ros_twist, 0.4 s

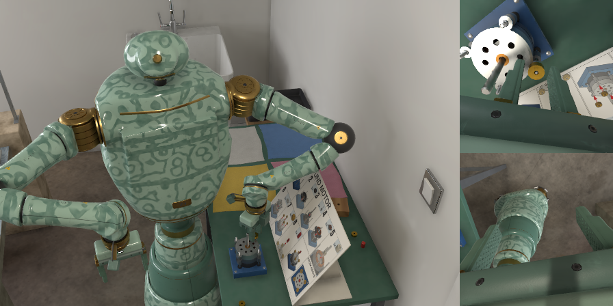R 354 -208 275, 0 1 -100, 1 -100 -1, 98. L 214 218 107, 0 0 -100, -57 82 0, 31. Base. Camera 1215 -180 1335, -74 23 -63, 32 95 -2

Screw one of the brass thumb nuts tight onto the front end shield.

right_twist: {linear: {x: 0.000, y: 0.000, z: 0.000}, angular: {x: 0.00, y: 0.00, z: 0.00}}
right_gripper: {position: 0.098}
left_twist: {linear: {x: 0.001, y: 0.001, z: -0.001}, angular: {x: 0.00, y: 0.01, z: 1.99}}
left_gripper: {position: 0.031}
cmd_vel: {linear: {x: 0.000, y: 0.000}, angular: {z: 0.000}}
